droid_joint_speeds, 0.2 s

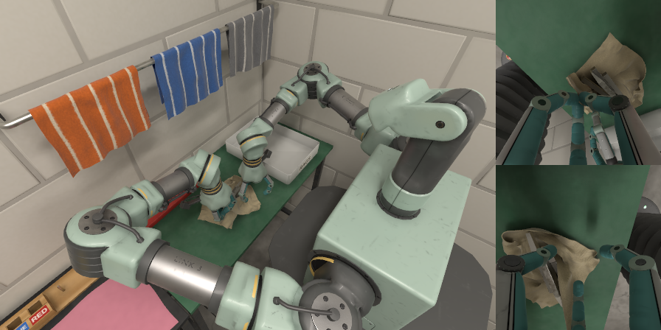R joints 98 28 -112 116 -116 84 91, 424 -103 876, 0 0 -100, -88 48 0, 71, tips 0 -44 147, 37 22 147, -37 22 147. L joints 103 26 -109 115 -106 75 66, 426 49 921, 0 -16 -99, 100 0 0, 0, tips 0 9 143, 5 -3 142, -5 -4 142. Torso joints 346. Base. Camera 49 362 1625, 45 -53 -72, -78 -62 -3

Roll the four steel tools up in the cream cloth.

[0.04, -0.06, -0.06, 0.02, 0.02, -0.07, -0.52, 0.50, 0.000, 0.000, 0.000, 0.000, 0.000, 0.000, 0.000, 0.000, 0.000, -0.01, 0.04, 0.00, 0.03, -0.02, -0.02, 0.01, 0.81, 0.000, 0.000, 0.000, 0.000, 0.000, 0.000, 0.000, 0.000, 0.000, 0.000, 0.000, 0.000, 0.00]
